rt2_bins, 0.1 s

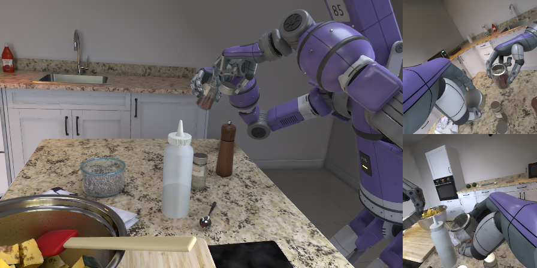R 537 -86 1176, 11 80 -59, 95 9 30, 39, tips 15 19 124, 23 73 125, 6 74 125, -10 43 56. L 509 37 1227, 23 -29 -93, -77 54 -36, 33, tips 16 -22 124, 24 -71 125, 6 -69 125, -10 -43 56. Camera 697 848 1353, -15 -94 -30, -99 13 8

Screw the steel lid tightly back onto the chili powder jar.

0 122 134 126 125 127 132 191 128 128 128 128 128 128 128 128 128 128 128 128 123 123 130 124 130 147 207 128 128 128 128 128 128 128 128 128 128 128 128
